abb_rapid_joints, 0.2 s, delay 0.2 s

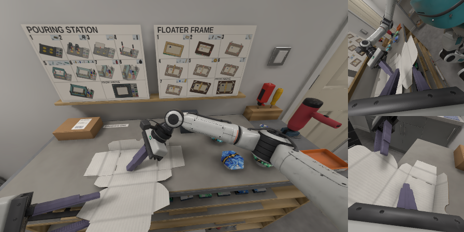R joints 66 23 -72 91 98 -63 -44, 434 95 871, -14 70 -70, 98 20 1, 0. L joints 83 103 -109 138 140 -33 -127, 305 170 913, 27 -85 -45, -77 9 -63, 45. Torso joints 304. Base. Head -12 35. Camera 155 -18 1290, 80 -16 -58, -20 -98 0
T_ROB_R: MoveAbsJ [66.4,22.7,-72.1,91.2,97.7,-62.9,-43.7], vmax, fine, tool0;
T_ROB_R: g_MoveTo 0.0;
T_ROB_L: MoveAbsJ [82.8,102.8,-108.6,137.7,140.0,-33.0,-126.8], vmax, fine, tool0;
T_ROB_L: g_MoveTo 44.5;
Set_torso [304.1];
Set_base [0.0,0.0,0.0];
Set_head [-11.5,35.5];

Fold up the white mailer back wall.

T_ROB_R: MoveAbsJ [66.2,22.5,-72.5,91.0,97.5,-63.1,-43.5], vmax, fine, tool0;
T_ROB_L: MoveAbsJ [82.2,84.9,-102.3,124.6,138.2,-34.5,-110.6], vmax, fine, tool0;
T_ROB_L: g_MoveTo 31.7;
Set_base [0.1,0.0,0.0];
Set_head [-11.4,35.5];
